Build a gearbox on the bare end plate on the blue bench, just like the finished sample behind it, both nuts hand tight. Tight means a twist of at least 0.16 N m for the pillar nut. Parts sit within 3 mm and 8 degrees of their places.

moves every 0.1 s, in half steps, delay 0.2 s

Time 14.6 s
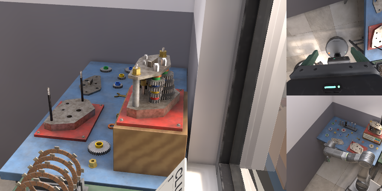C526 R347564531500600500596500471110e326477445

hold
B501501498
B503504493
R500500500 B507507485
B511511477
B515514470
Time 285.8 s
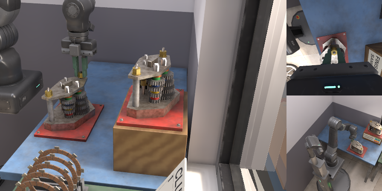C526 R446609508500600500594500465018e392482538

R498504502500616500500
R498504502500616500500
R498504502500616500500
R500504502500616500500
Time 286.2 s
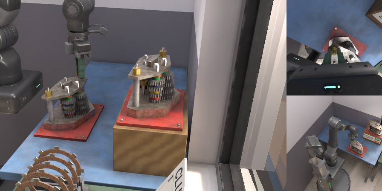C526 R446609508500600500536500407018e392482539

R500504502500616500500
R500504502500616500500
R500502502500616500500
R500502502500616500500
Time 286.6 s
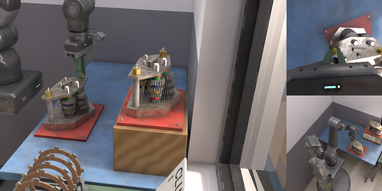C526 R446609508500600500454500411018e392482539

R500502502500614500500
R502502502500614500500
R502502502500616500500
R502502502500616500500
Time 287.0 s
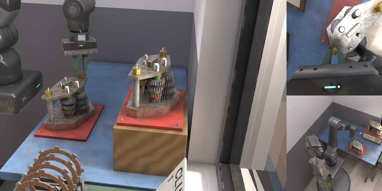C526 R446609509500600500403500475018e392482539

R502502500500616500500
R502500500500616500500
R502500500500616500500
R500500500500616500500
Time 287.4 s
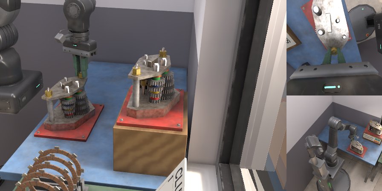C526 R446609509500600500417500556018e393482538

R500500500500616500500
R500500500500606500510
R500500500500568500500
hold
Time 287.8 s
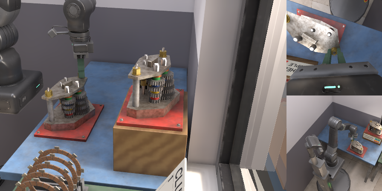C526 R446609508500600500488500599018e393482538

hold
hold
hold
R498498500500492500500
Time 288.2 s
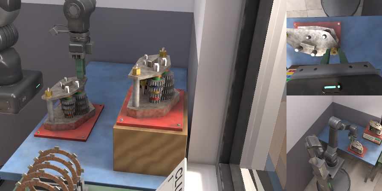C526 R446609508500600500508500600028e393482538

R498498500500452500500
R500500500500408500500
R500500502500386500500
R498500502500382500500
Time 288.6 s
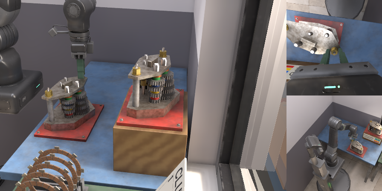C526 R446609508500600500484500599028e393482538

R498498500500382500500
R498498500500382500500
R498498500500382500500
R498500502500384500500
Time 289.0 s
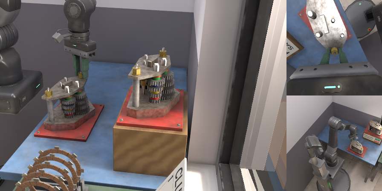C526 R446609508500600500414500551028e393482538

R500500502500384500500
R500500500500382500500
R498498500502382500500
R498498500502382500500
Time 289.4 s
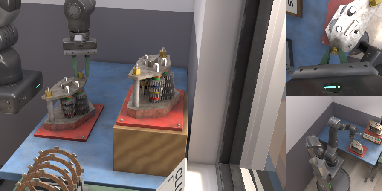C526 R446609508500600499405500468028e393482539

R498498500500382500500
R498500500500382500500
R498500502500382500500
R500500502500382500500
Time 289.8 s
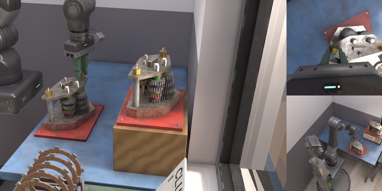C526 R446609508500600500464500407028e392482538

R500498500500382500500
R498498500500382500500
R498498500500384498500
R498500502500384498500
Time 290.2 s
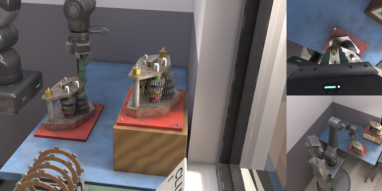C526 R446609508500600500549500413028e392482538

R498500502500382500500
R498500500500382500500
R500498500500382500500
R500498500500390500485
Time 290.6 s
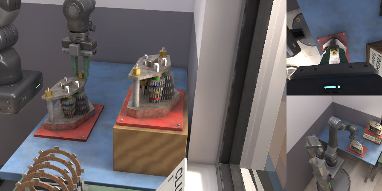C526 R446609508500600500598500481028e392482538

R500498500500430500500
R498500500
hold
hold
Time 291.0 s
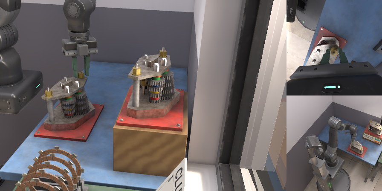C526 R446609508500600500590500543028e392482538

hold
hold
R500498502500500498492
hold
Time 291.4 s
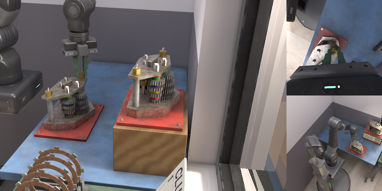C526 R446609508500600500590500543019e392482538

R500498502500500500492
hold
hold
R500498502500548500500
R500498502500596500500
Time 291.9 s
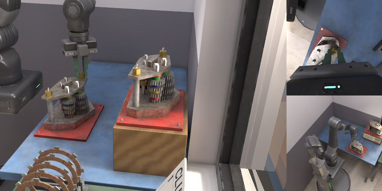C526 R446609508500600500590500543019e392482538

R500498502500616500500
R500498502500618500500
R500498502500620500500
R500498502500620500500
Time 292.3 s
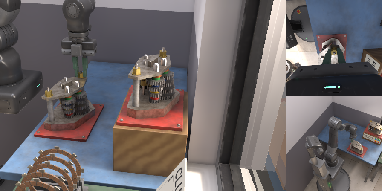C526 R446609508500600500598500478019e392482538

R500498502500618500500
R500500502500618500500
R500500500500620500500
R500500500500620500500
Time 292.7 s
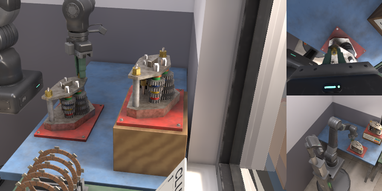C526 R446609508500600500546500411019e392482538

R500500500500618500500
R502500500500618500500
R500500500500620500500
R500500500500620500500
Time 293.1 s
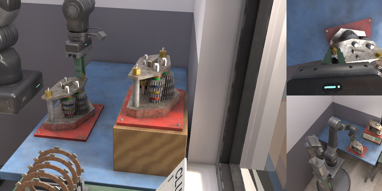C526 R446609508500600500462500408019e392482539

R500500500500618500500
R500500500500616500500
R500500500500618500500
R500500500500618500500
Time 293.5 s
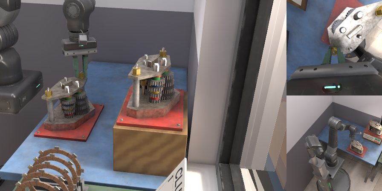C526 R446609508500600500404500470019e392482539

R500500500500618500500
R500500500500618500500
R500500500500618500500
R500500500500618500500
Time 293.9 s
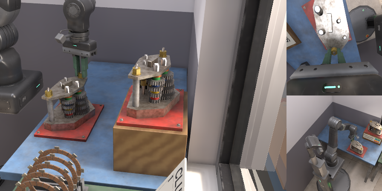C526 R446609508500600500416500554019e392482538

R500500500500618500500
R498500500500610500510
R498500500500570500500
hold
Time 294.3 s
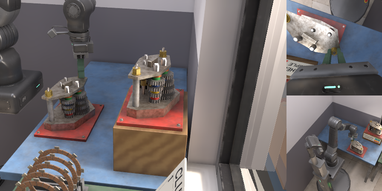C526 R446609508500600500487500599019e393482538

R500498500500504500500
R500498502500492500500
R498500502500452500500
R498500500500408500500
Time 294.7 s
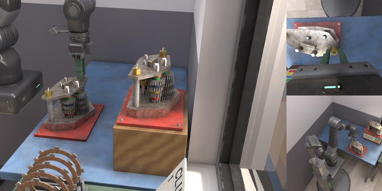C526 R446609508500600500507500600029e393482538

R498498500500386500500
R500498500500382500500
R500500502500382500500
R500500500500382500500
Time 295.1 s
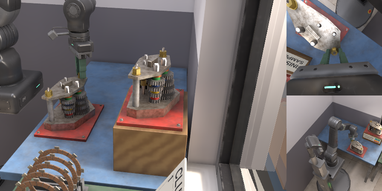C526 R446609508500600500444500583029e393482538

R498500500500382500500
R498498500500382500500
R498498502500382500500
R498500502500382500500
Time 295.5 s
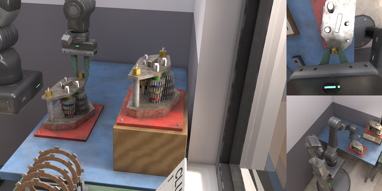C526 R446609508500600499401500510029e393482538

R500500500500382500500
R500500500500382500500
R498498500500382500500
R498498500500384502500
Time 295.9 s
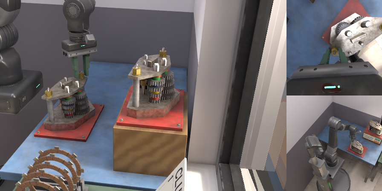C526 R446609508500600499428500430029e392482539

R498500502500384502500
R500500502500382500500
R500500500500382500500
R498498500500382500500
